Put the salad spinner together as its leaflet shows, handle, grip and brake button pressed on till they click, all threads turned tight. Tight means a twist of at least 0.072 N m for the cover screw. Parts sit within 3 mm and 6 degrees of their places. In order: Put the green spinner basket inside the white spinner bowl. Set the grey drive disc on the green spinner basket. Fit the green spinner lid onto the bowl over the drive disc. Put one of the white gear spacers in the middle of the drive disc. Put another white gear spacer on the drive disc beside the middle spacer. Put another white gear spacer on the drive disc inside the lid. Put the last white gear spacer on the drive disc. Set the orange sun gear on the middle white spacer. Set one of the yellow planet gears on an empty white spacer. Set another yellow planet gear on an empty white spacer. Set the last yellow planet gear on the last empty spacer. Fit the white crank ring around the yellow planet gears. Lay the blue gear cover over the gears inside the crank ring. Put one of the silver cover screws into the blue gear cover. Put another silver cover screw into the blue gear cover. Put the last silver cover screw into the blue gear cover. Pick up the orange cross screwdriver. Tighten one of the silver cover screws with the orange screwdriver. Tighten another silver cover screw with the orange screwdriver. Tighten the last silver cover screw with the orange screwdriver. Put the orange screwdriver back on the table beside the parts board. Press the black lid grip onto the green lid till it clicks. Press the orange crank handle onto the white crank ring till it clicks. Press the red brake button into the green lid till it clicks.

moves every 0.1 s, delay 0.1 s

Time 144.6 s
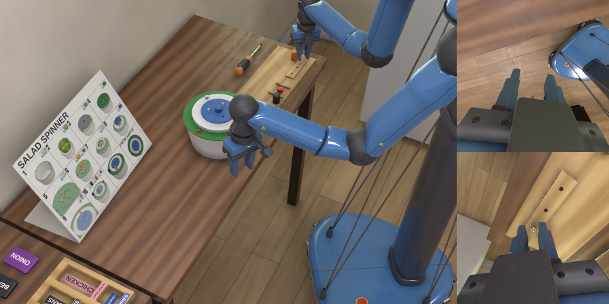C548 R563859684500600500403500476020e610799619 L506826522500600500582500557041e582790511

hold
R500502500
R501505499501500500480
R501506499
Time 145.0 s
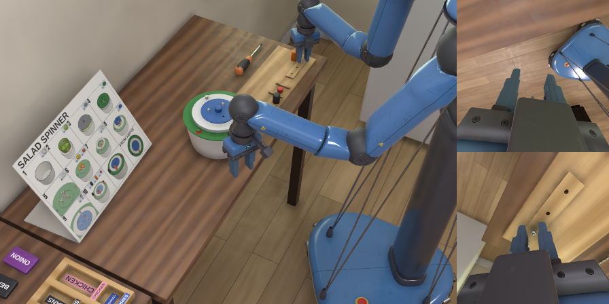C548 R563861684500600500404500473020e610799619 L506826522500600500582500557041e582790511

hold
hold
hold
hold
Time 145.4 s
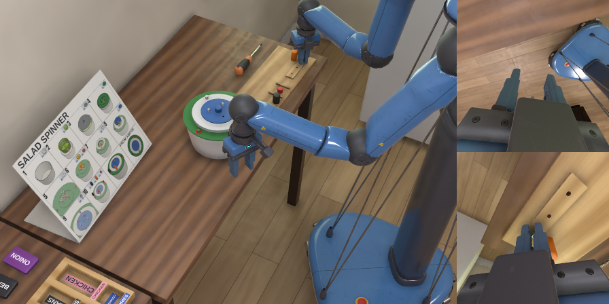C548 R563862684500600500404500473008e610799619 L506826522500600500582500557041e582790511

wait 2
R500483500
R499468498
R493466489
R485471478
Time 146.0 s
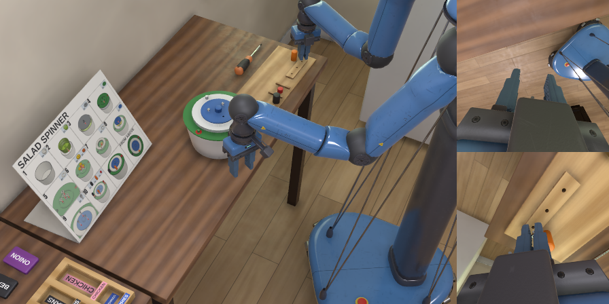C548 R563854683500600501404500473008e611799618 L506826522500600500582500557041e582790511

R475476464
R467480453
R463483449
R463485447
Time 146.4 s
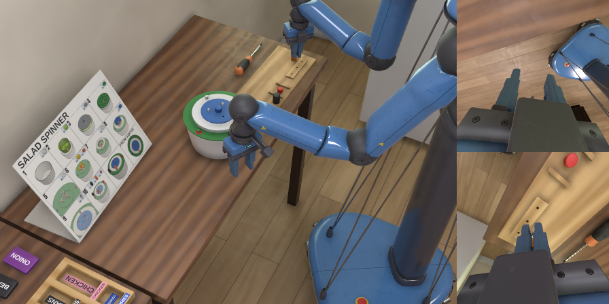C548 R551844666501600501404501473008e612799616 L506826522500600500582500557041e582790511

R463486447
R462486447
R462486448499500501500
R462487447499500502500
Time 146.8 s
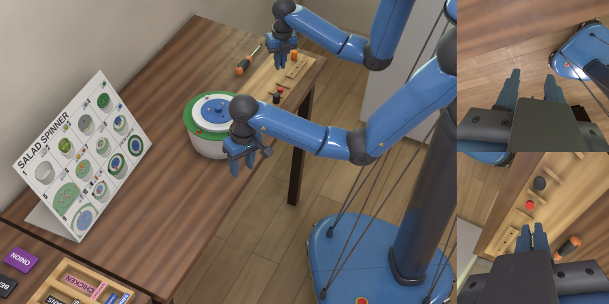C548 R537838646500600501404501473008e608799616 L506826522500600500582500557041e582790511

R461487447499500503500
R461487447499500503500
R461486447499500503500
R461486446
